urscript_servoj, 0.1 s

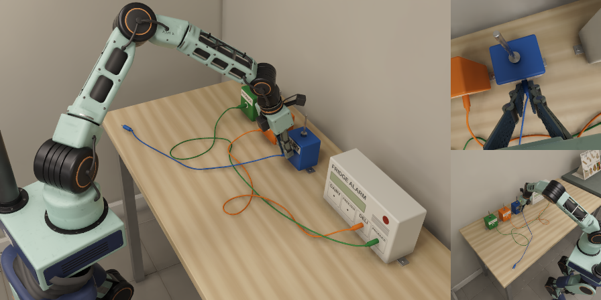R joints -27 48 -52 94 57 42 -36, 647 -97 63, 33 -7 -94, -21 -98 0, 12. Torso joints 337. Base. Camera -298 -935 1052, 51 60 -62, 77 -64 2
servoj([-0.4649, 0.8462, -0.9022, 1.6490, 0.9896, 0.7290, -0.6228])
rq_move(234)
set_torso([0.337])
set_base([0.000, 0.000, 0.0000])

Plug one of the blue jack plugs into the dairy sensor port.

servoj([-0.4659, 0.8463, -0.9035, 1.6500, 0.9872, 0.7312, -0.6210])
rq_move(206)
